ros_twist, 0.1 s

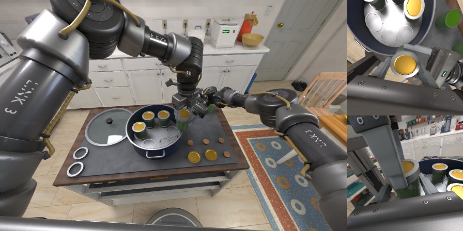R 538 -27 217, -67 71 -21, 73 69 0, 69. L 537 -28 259, 0 0 -100, 68 -74 0, 72. Camera 131 3 684, 68 3 -73, 4 -100 0

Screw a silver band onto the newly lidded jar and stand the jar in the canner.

right_twist: {linear: {x: 0.000, y: 0.002, z: 0.001}, angular: {x: 0.01, y: 0.00, z: 0.35}}
right_gripper: {position: 0.059}
left_twist: {linear: {x: 0.004, y: 0.004, z: 0.004}, angular: {x: -0.04, y: 0.02, z: -1.08}}
left_gripper: {position: 0.063}
